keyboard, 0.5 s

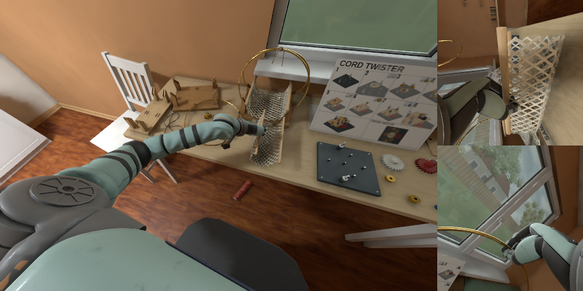R 551 -14 236, 46 78 42, 59 -62 51, 0, tips 11 38 103, 18 42 104, 3 40 104. L 141 498 415, 34 66 67, -93 15 32, 0, tips 11 -37 103, 17 -45 104, 3 -50 105. Base. Head 24 49. Camera 1353, -4 82 56, 100 5 0

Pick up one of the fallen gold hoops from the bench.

R> a1 L> d1 f10 w2 j1
